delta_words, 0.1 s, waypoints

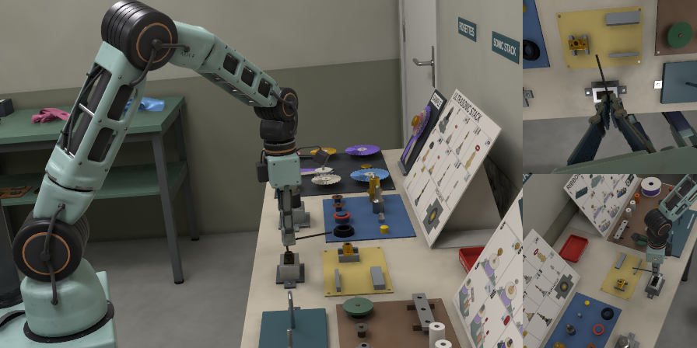R 1 552 1254, 0 100 0, 14 0 -99, 3. Base. Camera 646, -3 31 95, 100 10 0

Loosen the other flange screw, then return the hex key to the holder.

R right 1 up 1 near 1 cw 16 close 3 B500500500
